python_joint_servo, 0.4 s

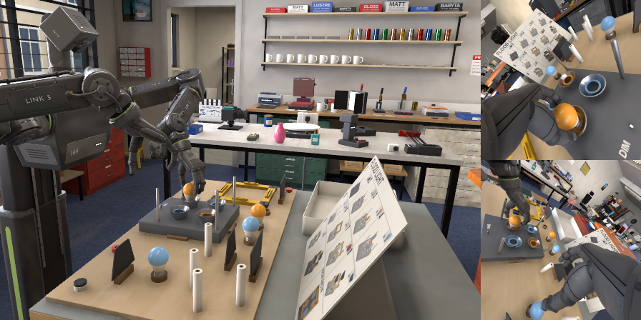R joints 123 72 -108 110 108 -62 -6, 486 -264 250, 0 0 -100, 73 68 0, 68, tips 13 -1 105, 20 80 105, 5 79 105, -8 34 55, -18 33 50. L joints 110 27 -118 121 57 -55 83, 466 10 104, -1 1 -100, -91 42 1, 46, tips 12 -10 104, 20 -69 106, 5 -69 105, -9 -34 53, -19 -34 48. Torso joints 735. Base. Camera 859 -964 476, -23 94 -26, 97 25 3
right.servo_j([2.144, 1.255, -1.880, 1.925, 1.877, -1.086, -0.102])
right.gripper.move(0.068)
right.move_thumb(0.013, -0.001, 0.105)
right.move_index(0.020, 0.080, 0.105)
right.move_middle(0.005, 0.079, 0.105)
right.move_ring(-0.008, 0.034, 0.055)
right.move_little(-0.018, 0.033, 0.050)
left.servo_j([1.922, 0.472, -2.055, 2.105, 0.987, -0.953, 1.457])
left.gripper.move(0.046)
left.move_thumb(0.012, -0.010, 0.104)
left.move_index(0.020, -0.069, 0.106)
left.move_middle(0.005, -0.069, 0.105)
left.move_ring(-0.009, -0.034, 0.053)
left.move_little(-0.019, -0.034, 0.048)
torso.move(0.735)
base.move(0.000, 0.000, 0.000)

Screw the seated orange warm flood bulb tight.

right.servo_j([2.144, 1.256, -1.880, 1.927, 1.877, -1.086, -0.101])
right.move_thumb(0.013, 0.000, 0.104)
right.move_little(-0.017, 0.033, 0.050)
left.servo_j([2.038, 0.104, -2.129, 1.936, 1.340, -1.377, 2.333])
left.gripper.move(0.045)
left.move_index(0.019, -0.069, 0.106)
left.move_middle(0.005, -0.068, 0.105)
left.move_ring(-0.009, -0.034, 0.055)
left.move_little(-0.018, -0.034, 0.049)
